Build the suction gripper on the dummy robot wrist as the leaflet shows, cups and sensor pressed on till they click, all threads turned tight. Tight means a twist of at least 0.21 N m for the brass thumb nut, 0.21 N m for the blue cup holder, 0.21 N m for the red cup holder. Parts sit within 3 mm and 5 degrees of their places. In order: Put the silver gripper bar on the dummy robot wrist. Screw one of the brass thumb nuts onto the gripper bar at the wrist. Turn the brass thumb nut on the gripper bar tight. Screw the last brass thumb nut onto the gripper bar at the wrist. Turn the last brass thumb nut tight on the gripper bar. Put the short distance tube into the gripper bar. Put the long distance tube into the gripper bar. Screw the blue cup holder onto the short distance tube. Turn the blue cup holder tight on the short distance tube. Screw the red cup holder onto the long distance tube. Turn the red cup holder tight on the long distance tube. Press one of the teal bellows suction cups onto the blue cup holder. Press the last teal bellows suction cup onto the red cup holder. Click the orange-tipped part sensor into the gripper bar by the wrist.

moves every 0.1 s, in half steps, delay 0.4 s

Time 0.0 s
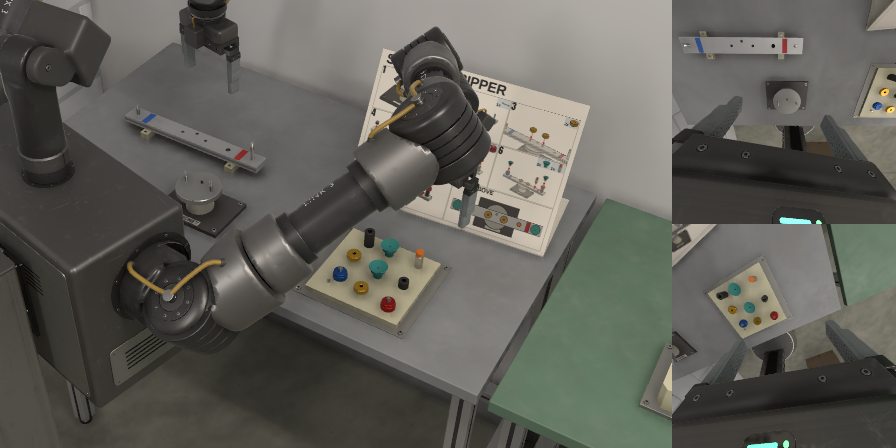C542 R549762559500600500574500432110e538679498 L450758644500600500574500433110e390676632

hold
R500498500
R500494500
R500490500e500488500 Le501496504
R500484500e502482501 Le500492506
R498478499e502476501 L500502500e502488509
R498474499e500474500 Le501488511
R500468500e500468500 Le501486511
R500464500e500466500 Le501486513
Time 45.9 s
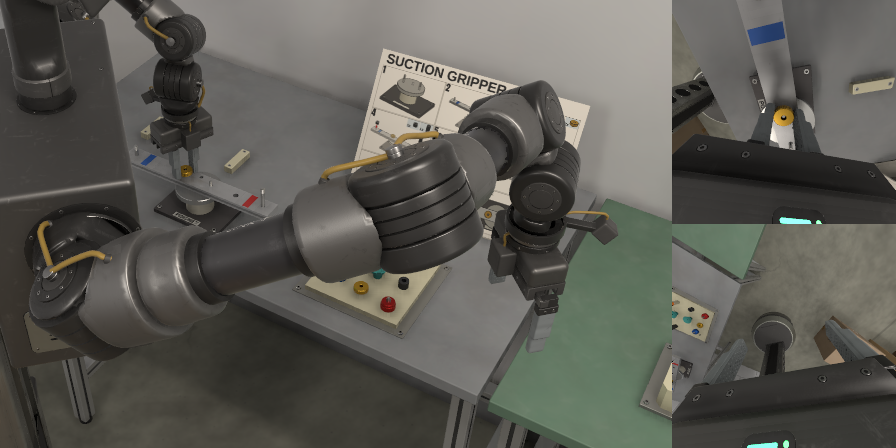C542 R564724465500600500526500404110e523641419 L436805630500600500587500550027e393698652

hold
L502500499500500500510
L501500498500500500507
hold
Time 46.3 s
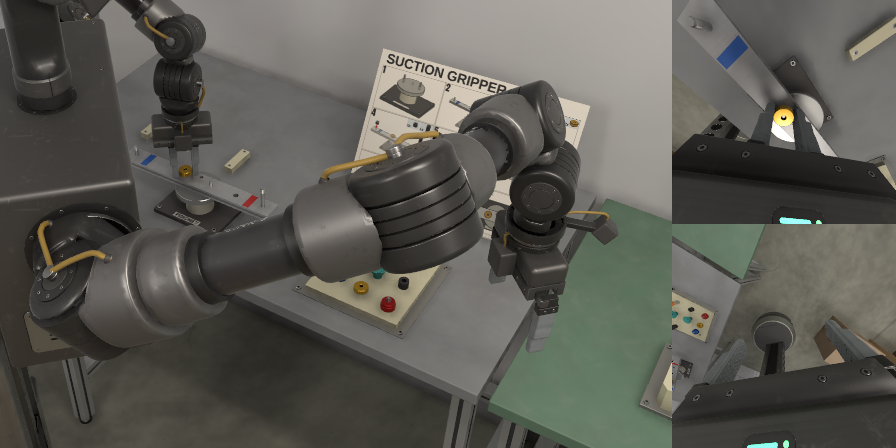C542 R564724465500600500526500404110e523641419 L437805630500600500598500517027e393698652

L500500500
L500500500500472500500
L500500500500424500500
L498500499500388500500
L498500499500376500500
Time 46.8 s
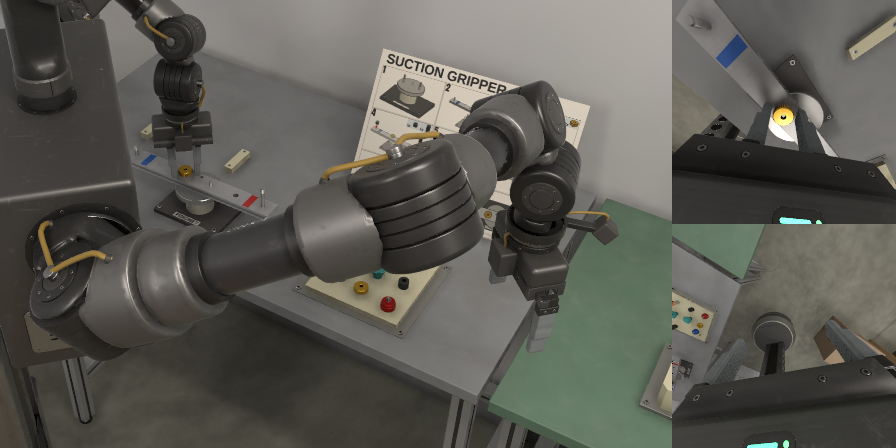C542 R564724465500600500526500404110e523641419 L437805630500600500599500517034e393698652

L500500500500374500500
L502500501500374500500
L500500500500374500500
L498500499500374500500
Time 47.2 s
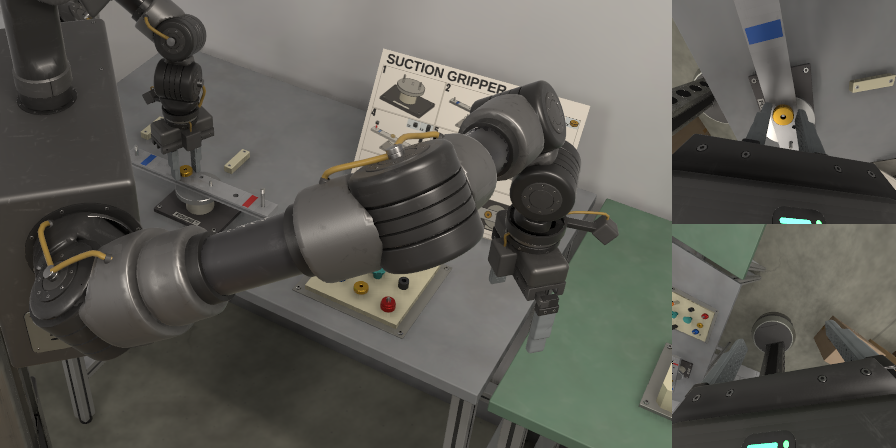C542 R564724465500600500526500404110e523641419 L437805630500600500574500567034e393698652

L500500500500372500500
L500500500500374500500
L500500500499374502500
L500498500499374502500
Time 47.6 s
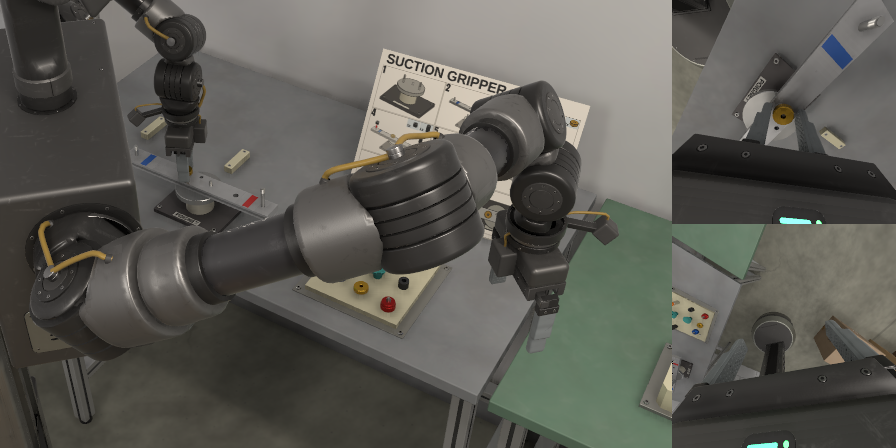C542 R564724465500600500526500404110e523641419 L437805630500600500494500600034e393698652

L500498500502374501500
L500500500502374501500
L500500500500374500500
L500500500500374500500
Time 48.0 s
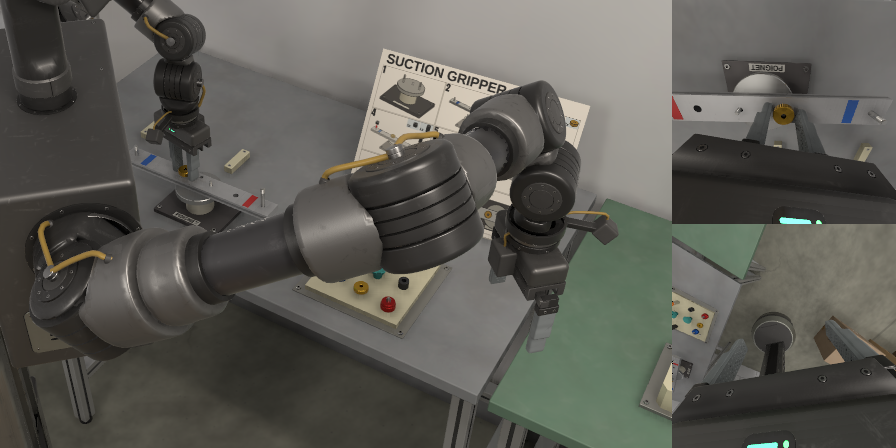C542 R564724465500600500526500404110e523641419 L437805630500600499417500556034e393699652

L498500499500372500500
L501500498500372500500
L500500500500374500500
L500500500500374500500
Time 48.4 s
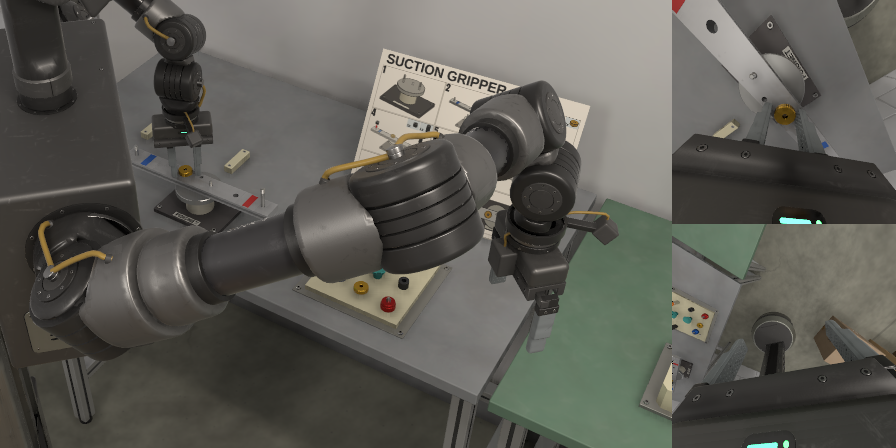C542 R564724465500600500526500404110e523641419 L437805631500600500408500461034e392699652

L500500500500374500500
L500500500500374500500
L500500500500374500500
L500498500500374500500
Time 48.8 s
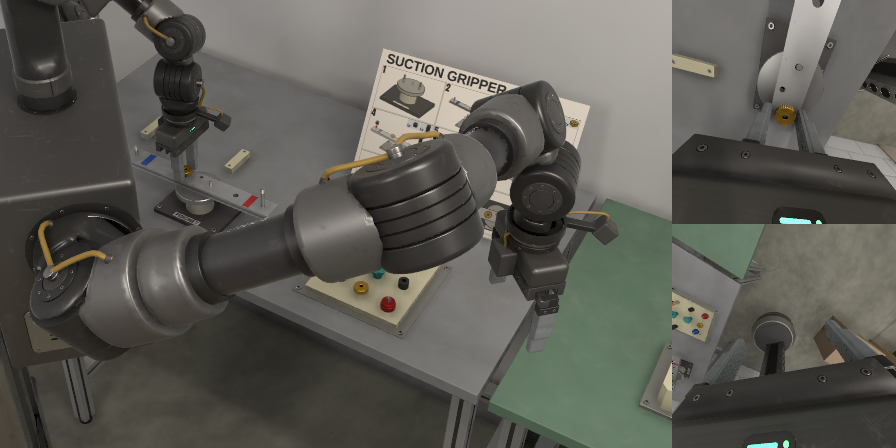C542 R564724465500600500526500404110e523641419 L437805630500600500474500404034e392699652

L501498498500400500466
L499500498500448500500
hold
L500500500
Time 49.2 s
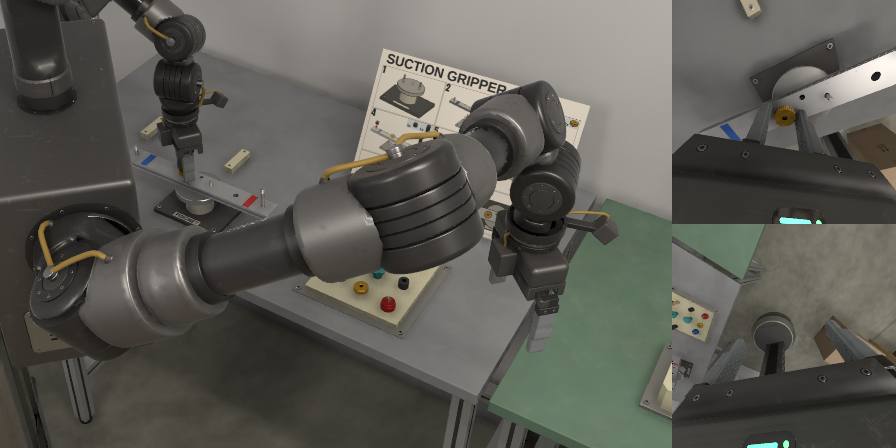C542 R564724465500600500526500404110e523641419 L437805631500600500550500413034e392699652

hold
hold
hold
hold
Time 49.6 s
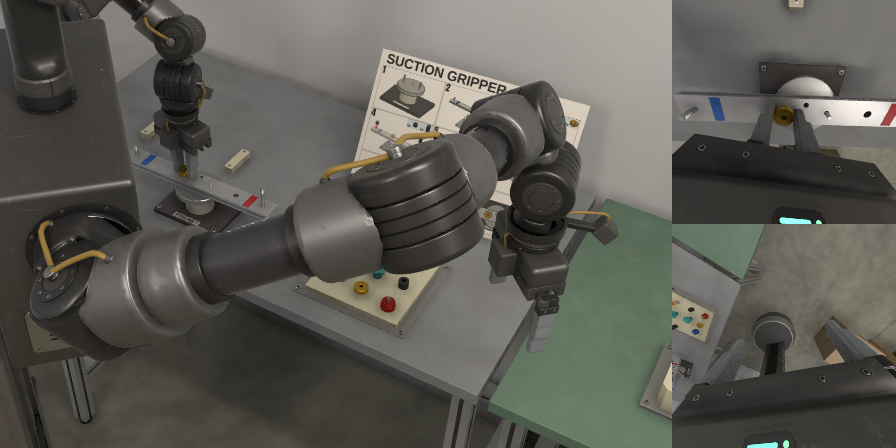C542 R564724465500600500526500404110e523641419 L437805630500600500576500435027e392699652

L500500500500550500500
L500500500500600500500
L500500500500624500500
L499500502500624500500
L499500502500626500500
L499500502500626500500
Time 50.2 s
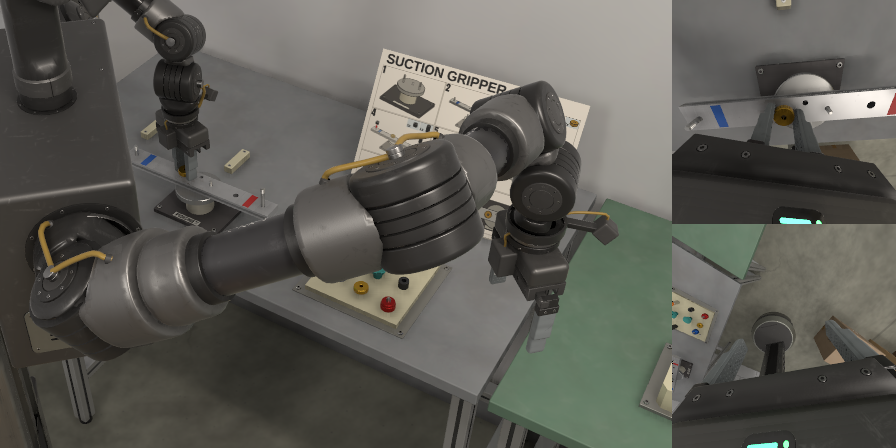C542 R564724465500600500526500404110e523641419 L437805630500600500550500413027e392699652

L499500502500626500500
L499500502500626500500
L499500502500626500500
L499500504500628500500
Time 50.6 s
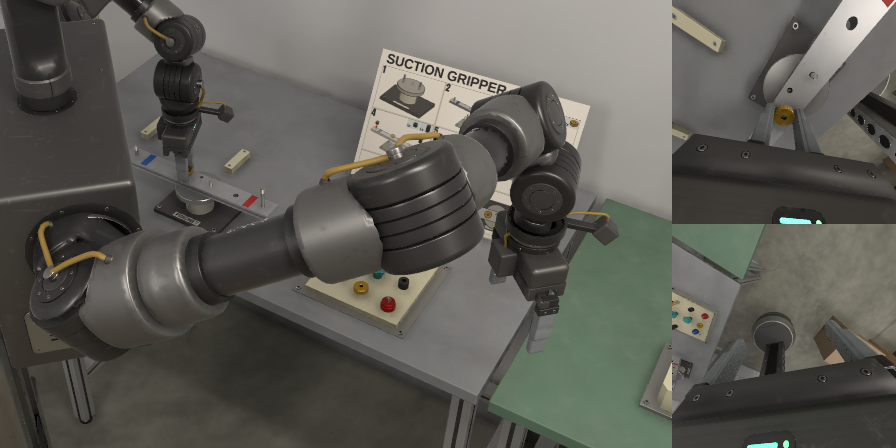C542 R564724464500600500526500404110e523641419 L437805630500600500464500407027e392699652

L499500504500626500500
L499500504500626500500
L501500504500626500500
L501500504500626500500
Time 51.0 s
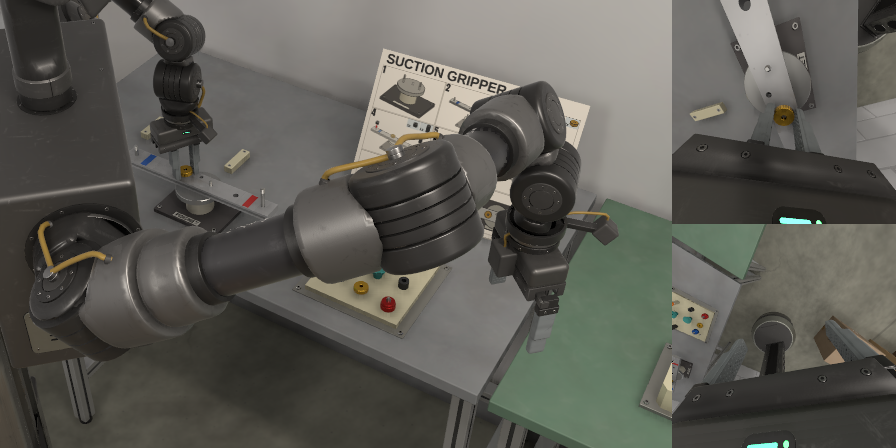C542 R564724464500600500526500404110e523641419 L437806630500600500408500460027e392699652

L501500504500626500500
L501500502500624500500
L501500502501624498500
L501500502501628498500
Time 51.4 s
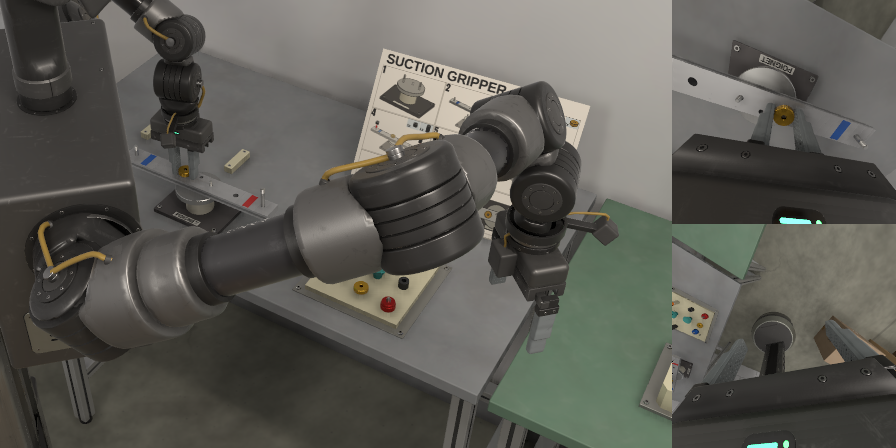C542 R564724464500600500526500404110e523641419 L436806630500600500418500557027e392699652

L501500502500628500500
L501500502500628500500
L501500502500628500500
L499500502500628500500
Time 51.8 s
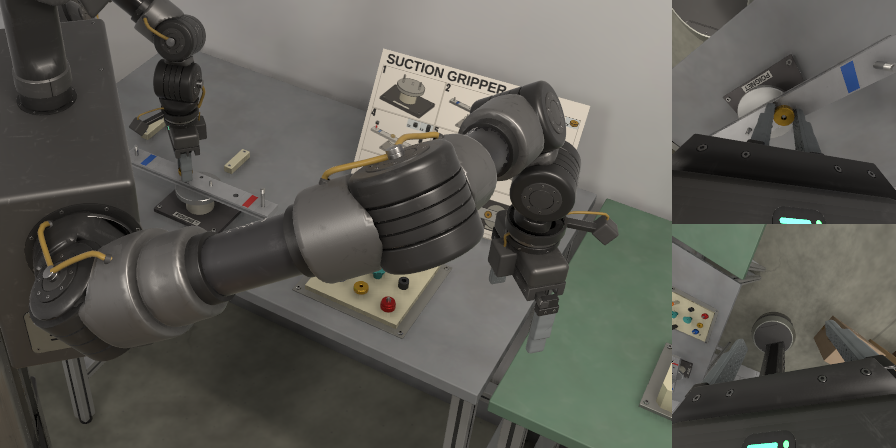C542 R564724464500600500526500404110e523641419 L436806630500600500481500598027e392699652

L499500502500630500500
L499500502500622500500
L501500502498578499500
L502500501498534499500
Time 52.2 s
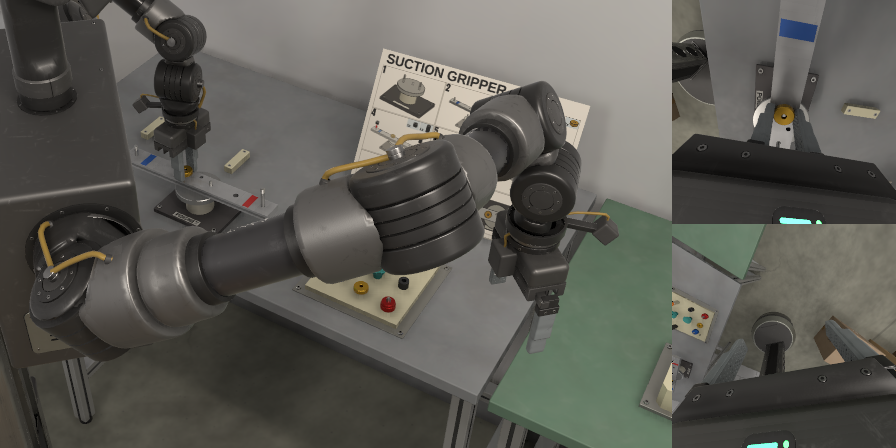C542 R564724464500600500526500404110e523641419 L437806630500600500564500577027e392700651

hold
hold
L500500500500502500511
hold
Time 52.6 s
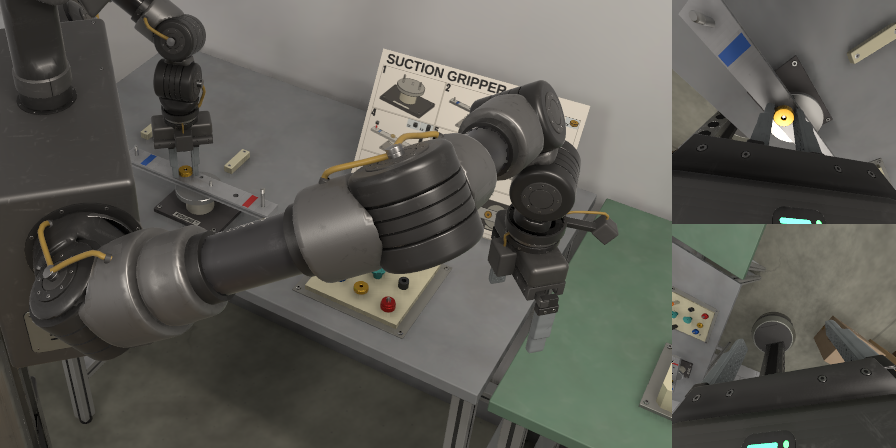C542 R564724465500600500526500404110e523641419 L437806630500600500598500519027e392700651

hold
hold
hold
hold
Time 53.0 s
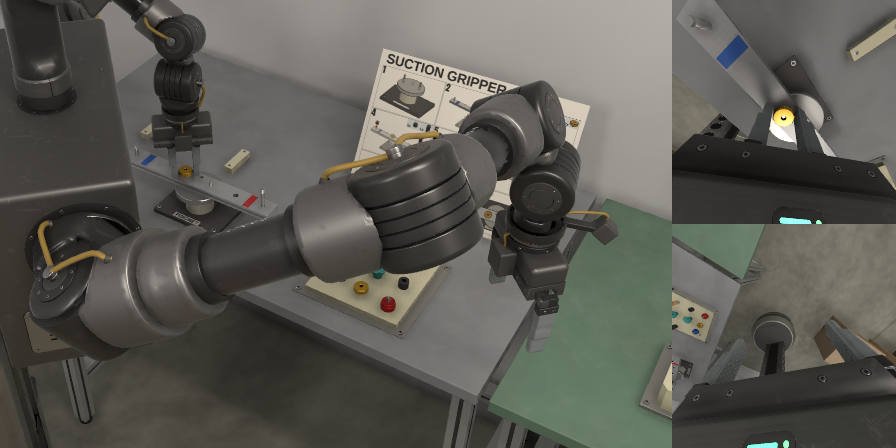C542 R564724465500600500526500404110e523641419 L437806630500600500598500518037e392699651

L502476499500498500500
L507452498500496500500
L524444494502490501500
L547452488502480501500
L578466480500464500500
L603482475500454500500
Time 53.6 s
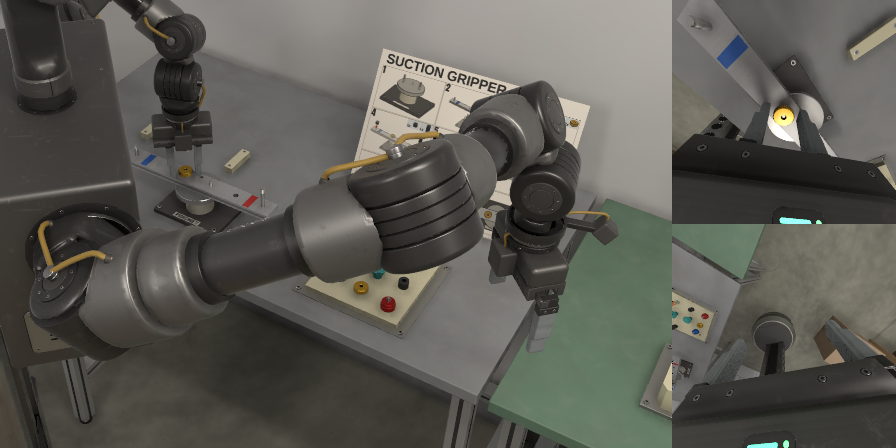C542 R564724465500600500526500404110e523641419 L437803630500600500598500518038e391697652

L618490471500448500500e611556498
L620490471499446502500e626530494
L622486472500446500500e627506490
L621488470500444500500e630494482
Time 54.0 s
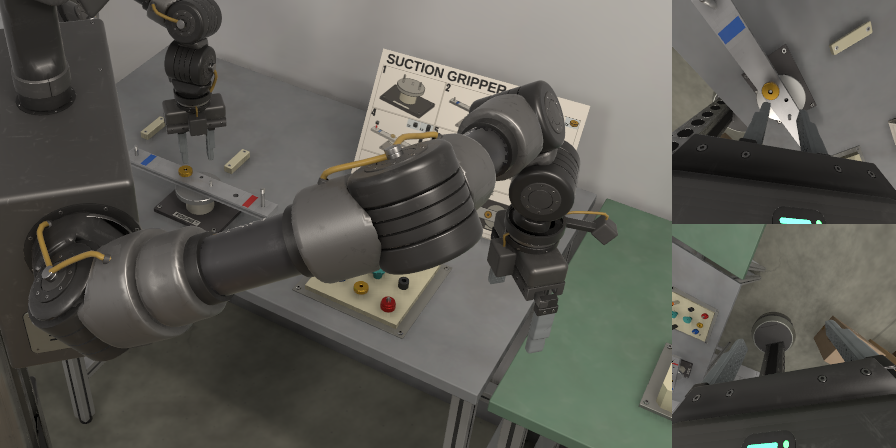C542 R564723464500600500526500404110e523641419 L448794627500600500593500536038e401705652

L617490468502446501500e627478478
L614494470502448501500e625466471
L602498477502454501500e604466469
L586502481500460500500e583472469
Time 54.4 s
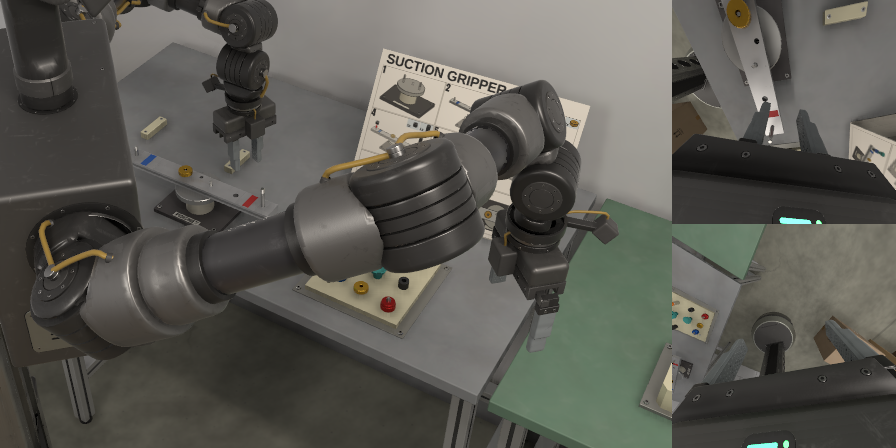C542 R564724465500600500526500404110e523641419 L473792621500600499573500568038e427708650

L565504483501470498500e566476473
L547504486501476498500e550482477
L547506482501472498500e551488473
L554510470500460500500
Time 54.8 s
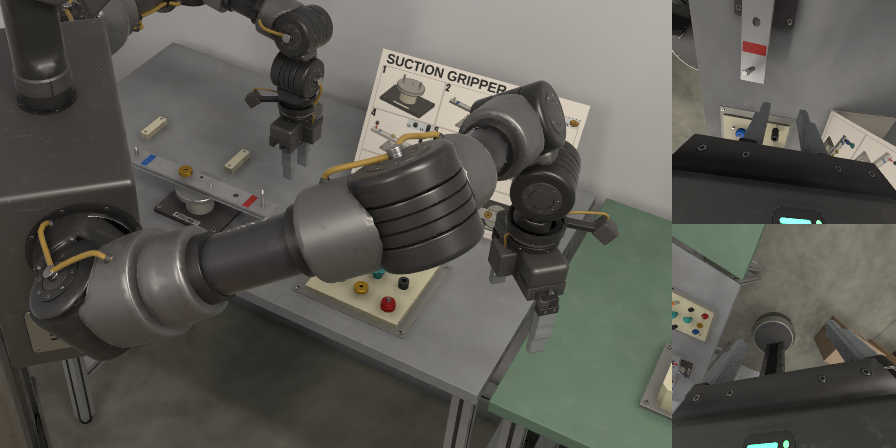C542 R564724464500600500526500404110e523641419 L493791616499600500548500588038e445703645

L560516448500442500500
L560522428500426500500
L551524415500416500500e566518444
L538524409502412499500e560518442
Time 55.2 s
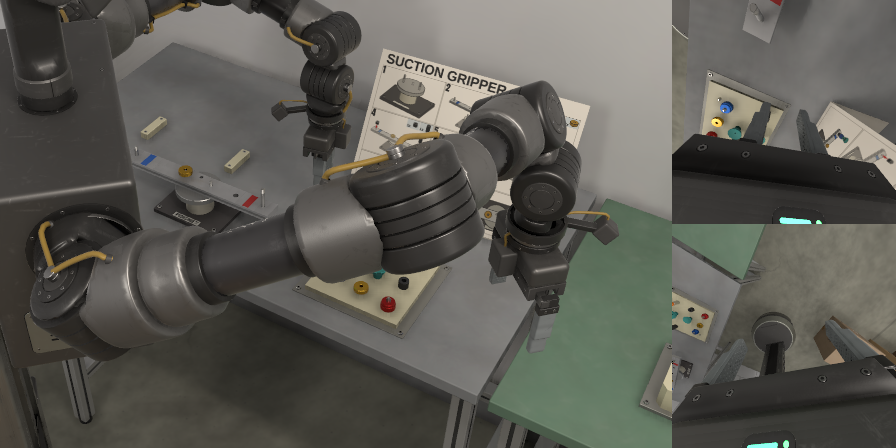C542 R564723465500600500526500404110e523641419 L506792613500600500528500596038e457699639

L527522406502410499500e554522442
L517524403500410500500e550522441
L514524406500414500500e543522444
L512524412500420500500e539526442
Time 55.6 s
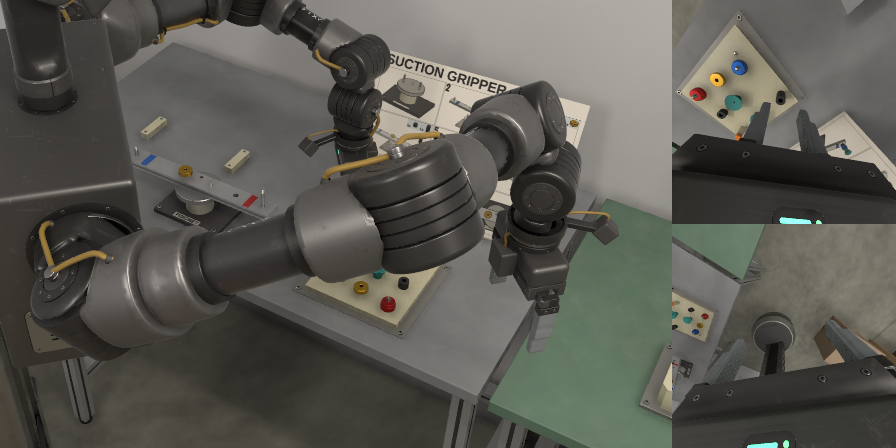C542 R564724465500600500526500404110e523641419 L517796599499600499479500598038e471703629

L509530432500438500500e530520452
L505536452500456500500e522522460
L501538475500476500500e509524476
L499534489501490498500e502522486
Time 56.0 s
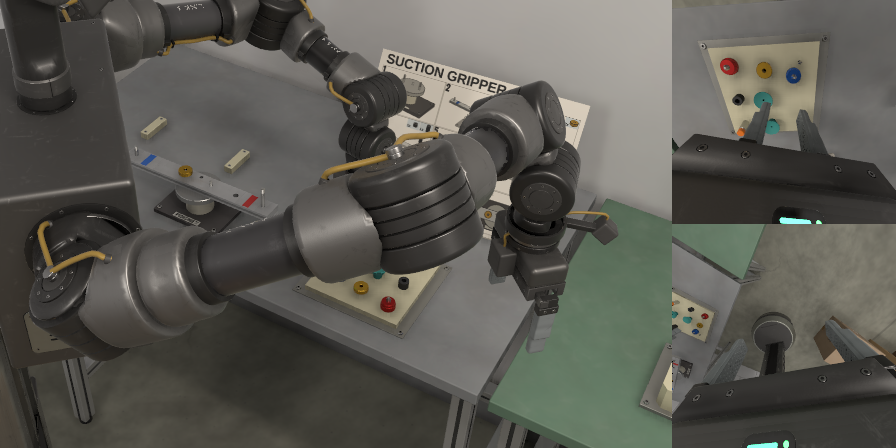C542 R564724465500600500526500404110e523641419 L522802577500600500421500561038e483709613

L499524498
L500512500
hold
L500500500
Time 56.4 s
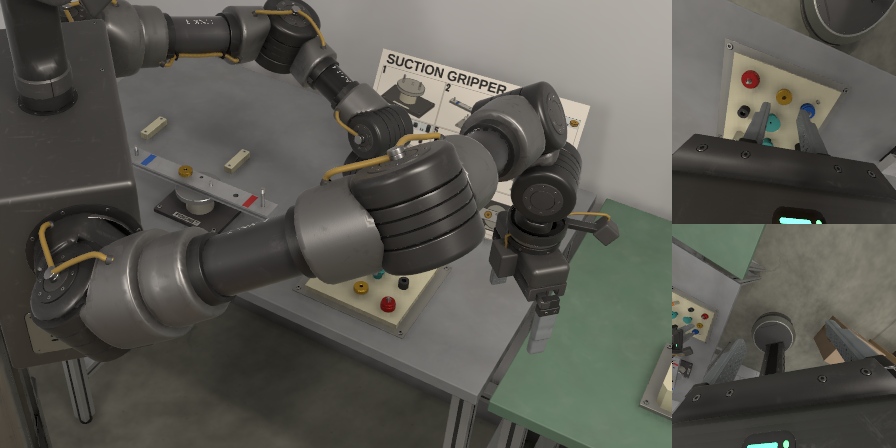C542 R564724464500600500526500404110e523641419 L523808569499600500407499538038e486713608

hold
hold
hold
L498514499
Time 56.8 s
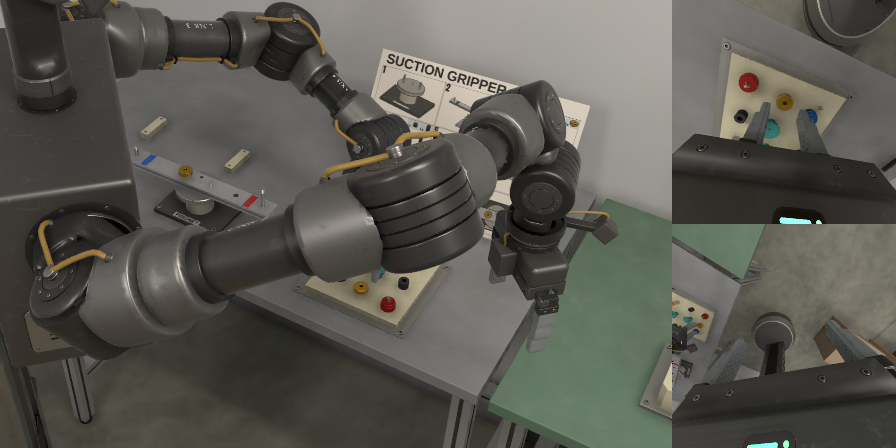C542 R564724465500600500526500404110e523641419 L523811568500600500407500537038e486715607

L498530499
L498538499
L498534499
L501526498
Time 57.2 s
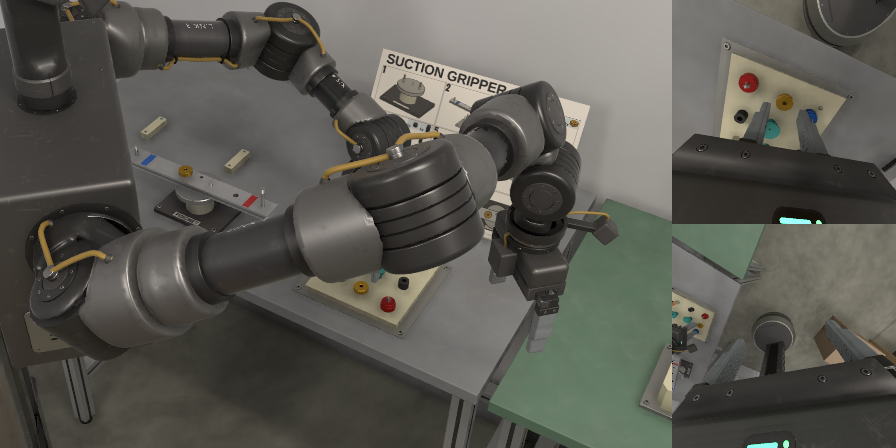C542 R564724465500600500526500404110e523641419 L523812568500600500407500537038e485715607

L498520499
L500510500
L500504500
hold
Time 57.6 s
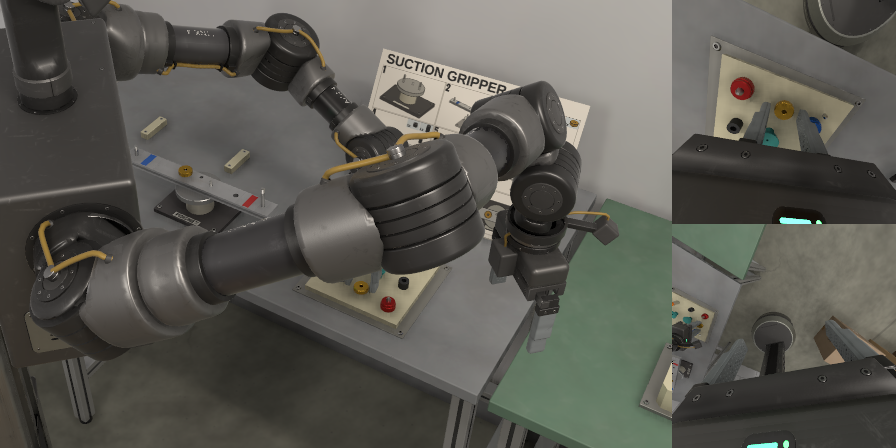C542 R564724465500600500526500404110e523641419 L523819568500600500407500537038e485720605

L500500500500498500462
hold
hold
L498500499
hold
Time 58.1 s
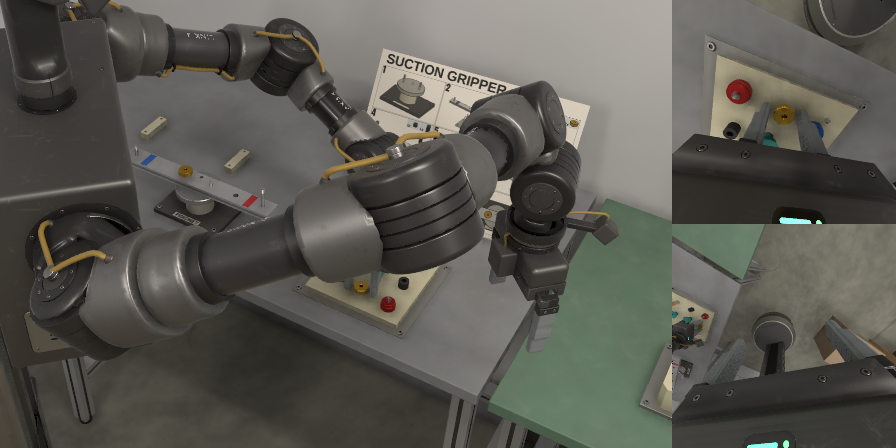C542 R564724465500600500526500404110e523641419 L523821568500600500407500537038e485720604

hold
hold
L499476502
L497452503500498500500
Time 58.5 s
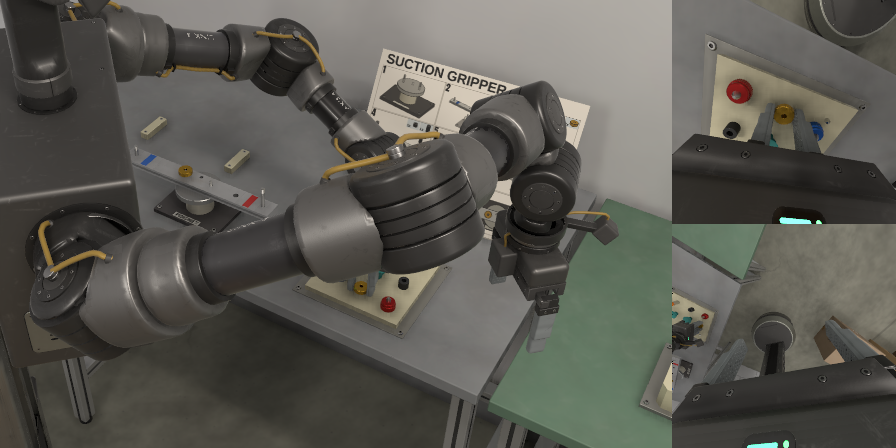C542 R564724465500600500526500404110e523641419 L523821568500600500407500536026e485721604

L484436512500484500500
L464434523499466502500
L442440544499442502500e464458569
L424450557500422500500e449460579
L416456564500414500500e439454583
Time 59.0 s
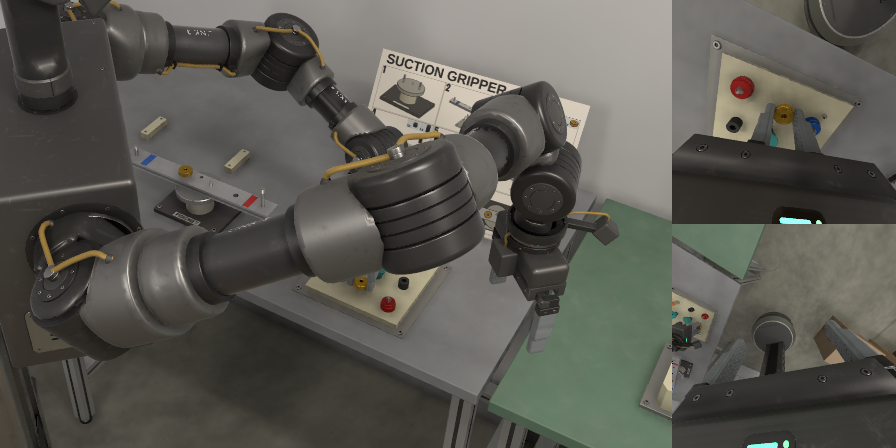C542 R564724465500600500526500404110e523641419 L523816569501600500407500536026e485718606

L413458565499410502500e432458579
L412460562499410502500e427458575
L412460562499410502500e425456568
L414462561499414502500e420460563
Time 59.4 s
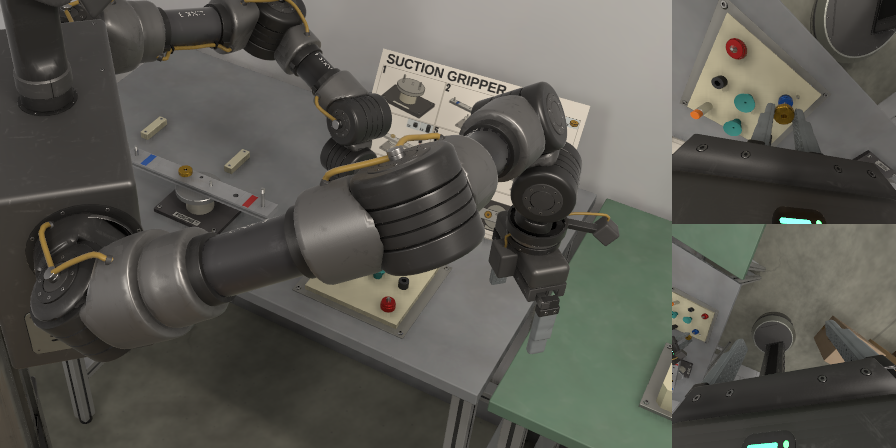C542 R564724464500600500526500404110e523641419 L510803578501600501400501491026e474708624

L419466560499418502500e413474557
L427474552499426502500e418480548
L437482547499434502500
L448488537500446500500
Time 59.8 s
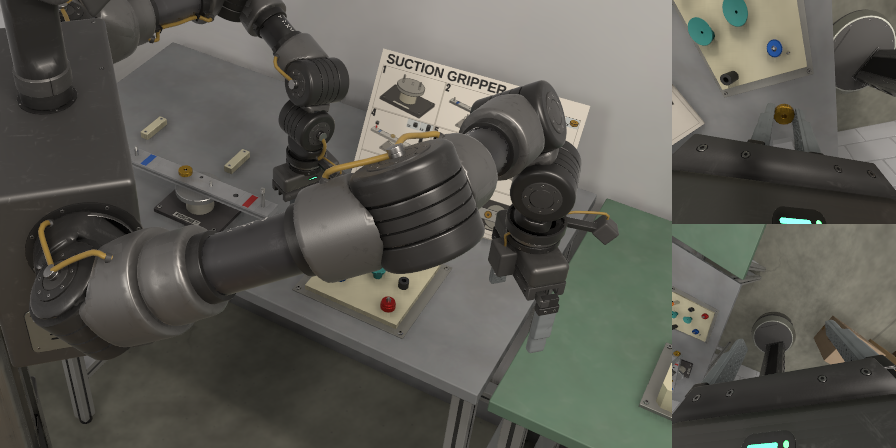C542 R564724465500600500526500404110e523641419 L495795589501600500420501440026e463702635

L458494530500458500500
L466496524500466500500
L466500524499466502500
L455502533500454500500
